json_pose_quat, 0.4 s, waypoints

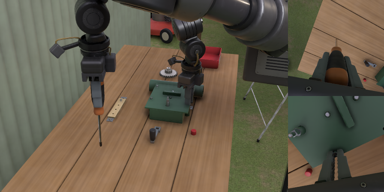R 319 -55 65, 0 0 -100, -19 -98 0, 8. L 451 390 293, 0 0 -100, 30 -95 0, 29. Base. Camera 98 1060 721, 29 -82 -49, -94 -33 -1
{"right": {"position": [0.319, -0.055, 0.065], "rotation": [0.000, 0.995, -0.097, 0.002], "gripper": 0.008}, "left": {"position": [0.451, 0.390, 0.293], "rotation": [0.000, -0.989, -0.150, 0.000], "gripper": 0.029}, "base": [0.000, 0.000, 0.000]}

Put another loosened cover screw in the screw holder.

{"right": {"position": [0.319, -0.057, 0.065], "rotation": [0.000, 0.934, 0.357, 0.002], "gripper": 0.000}, "left": {"gripper": 0.000}}
